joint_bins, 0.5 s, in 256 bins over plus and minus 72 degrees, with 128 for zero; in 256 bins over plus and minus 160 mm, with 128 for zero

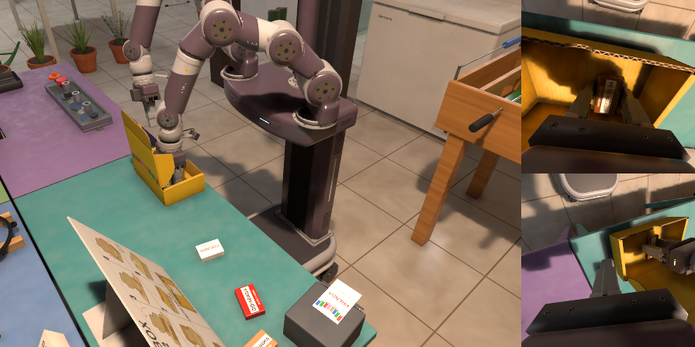R joints 12 31 -2 127 43 30 -50, 400 -186 116, 8 33 -94, 0 94 34, 0. L joints -27 44 14 97 -8 20 34, 449 4 19, 10 0 -99, 0 100 0, 52. Torso joints 641. Base. Camera 813 880 765, -49 -62 -61, -79 61 2

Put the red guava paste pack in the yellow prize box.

128 128 128 128 128 128 128 0 128 121 126 132 130 133 127 140 128 128 128 128
